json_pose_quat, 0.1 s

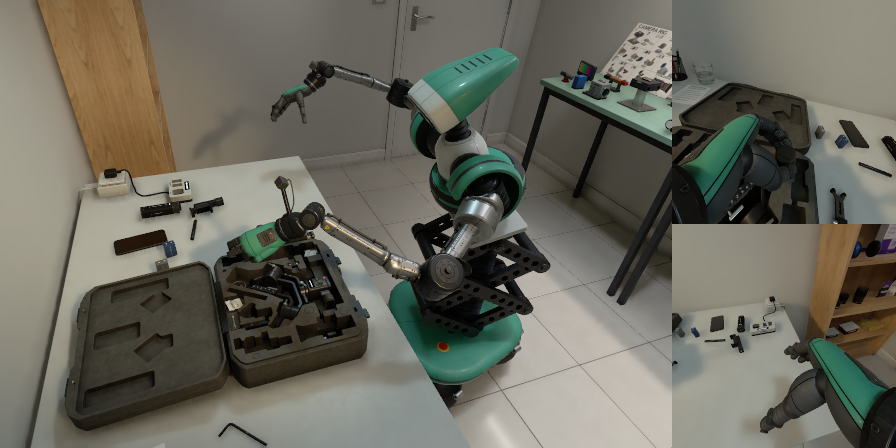R 613 -367 971, 19 57 -80, 94 -33 -1, 96, tips 15 -12 123, 21 106 124, 4 106 125, -13 107 122, -28 104 102. L 758 268 902, 45 -58 -68, -80 -60 -1, 25, tips 15 -28 124, 24 -67 125, 5 -69 125, -10 -42 56, -22 -42 51. Base. Camera 643 1182 1615, -11 -80 -58, -99 12 2
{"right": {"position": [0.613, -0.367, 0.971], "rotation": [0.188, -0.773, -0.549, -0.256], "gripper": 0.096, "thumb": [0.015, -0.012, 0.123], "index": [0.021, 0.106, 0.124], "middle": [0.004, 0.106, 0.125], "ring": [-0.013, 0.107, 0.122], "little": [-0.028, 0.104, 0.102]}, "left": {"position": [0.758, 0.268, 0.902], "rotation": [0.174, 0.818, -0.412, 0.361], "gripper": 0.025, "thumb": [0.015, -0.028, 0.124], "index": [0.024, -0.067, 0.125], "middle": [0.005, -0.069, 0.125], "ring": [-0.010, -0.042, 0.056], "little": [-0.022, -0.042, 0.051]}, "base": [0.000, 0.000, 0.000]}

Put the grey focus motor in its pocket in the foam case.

{"left": {"position": [0.753, 0.331, 0.900], "rotation": [0.130, 0.860, -0.362, 0.336], "gripper": 0.010, "thumb": [0.018, -0.057, 0.112], "index": [0.022, -0.052, 0.120], "middle": [0.005, -0.054, 0.119], "little": [-0.021, -0.041, 0.052]}}
